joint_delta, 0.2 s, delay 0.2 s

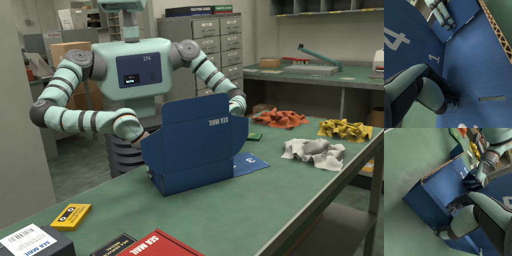R joints 58 43 -59 91 98 -66 -22, 494 -87 41, 16 -10 -98, 5 99 -9, 38, tips 13 16 105, 18 66 105, 4 67 105. L joints 37 34 -34 93 70 -70 0, 521 122 13, 15 4 -99, -55 84 -5, 0, tips 8 -19 103, 16 -26 98, 4 -34 102. Torso joints 299. Base. Camera 1414 -355 510, -87 37 -32, 42 91 -7

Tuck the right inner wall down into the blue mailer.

R411536537583345623450489t500505499i500493499m500496500 L494494501487498520479500t508471490i499507495m501506496
